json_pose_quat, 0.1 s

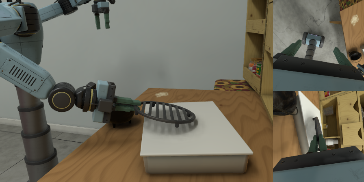R 226 -671 1028, 91 -32 -26, 25 -8 96, 8. L 419 -44 1269, 0 0 -100, 0 -100 0, 110. Camera -91 -1210 1248, 49 83 -27, 85 -53 -7
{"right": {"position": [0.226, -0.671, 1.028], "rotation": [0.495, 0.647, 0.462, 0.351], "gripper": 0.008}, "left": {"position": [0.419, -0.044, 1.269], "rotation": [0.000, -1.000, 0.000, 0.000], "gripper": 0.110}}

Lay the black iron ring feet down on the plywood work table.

{"right": {"position": [0.232, -0.665, 1.061], "rotation": [0.494, 0.660, 0.453, 0.339], "gripper": 0.000}}
